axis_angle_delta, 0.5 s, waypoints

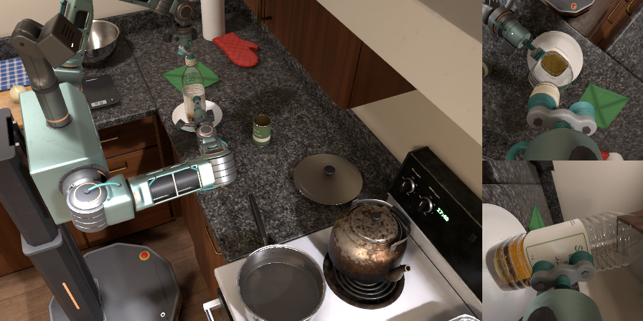R 510 208 101, 14 99 1, -1 0 100, 0. L 505 274 271, 1 -1 -100, -35 94 -1, 0. Camera 142 -1113 1192, 27 64 -72, 92 -38 0

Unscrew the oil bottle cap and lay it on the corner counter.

right position: 0.2 0.2 0.3; rotation: 0.98 -0.10 -0.16 0.8
left position: -1.2 -1.0 -0.6; rotation: 0.03 0.01 1.00 42.5
